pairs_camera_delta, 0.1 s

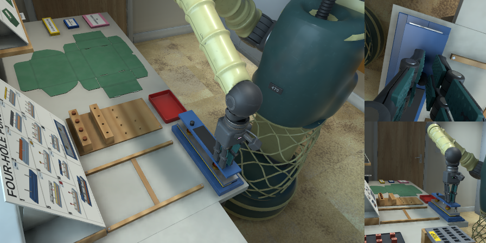R 123 108 825, -11 70 70, -86 29 -42, 14. Base. Camera 756, 11 -70 -70

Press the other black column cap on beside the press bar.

position x=+0 y=-1 z=-1 rotation rx=-0.1 ry=+0.0 rz=+0.0 grip=-14 | base forward=+0 left=+0 turn_left=+0.0
